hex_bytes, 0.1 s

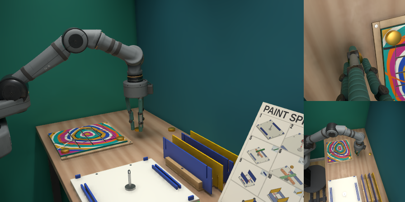R -79 476 1305, 0 100 1, -55 1 -83, 30. Base. Camera 522, -1 27 96, 100 5 0

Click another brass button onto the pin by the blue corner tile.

6B57E07AD800800800D56800800800
